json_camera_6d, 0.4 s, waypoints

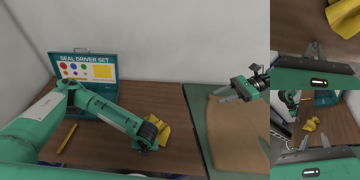R 391 30 545, -82 39 42, 0 -74 68, 40. L 44 304 586, 0 68 73, 100 6 -5, 18. Base. Head 5 47. Camera 682, 0 -68 -73
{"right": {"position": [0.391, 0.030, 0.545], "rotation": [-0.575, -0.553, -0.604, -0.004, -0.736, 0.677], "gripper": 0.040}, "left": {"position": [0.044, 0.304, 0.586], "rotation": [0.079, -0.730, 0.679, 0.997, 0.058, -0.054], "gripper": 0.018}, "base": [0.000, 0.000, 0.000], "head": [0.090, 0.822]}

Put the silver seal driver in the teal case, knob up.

{"right": {"position": [0.391, 0.030, 0.545], "rotation": [-0.575, -0.552, -0.604, -0.004, -0.736, 0.677], "gripper": 0.040}, "left": {"position": [-0.006, 0.246, 0.578], "rotation": [0.089, -0.731, 0.676, 0.996, 0.064, -0.062], "gripper": 0.000}, "base": [0.000, 0.000, 0.000], "head": [0.091, 0.823]}
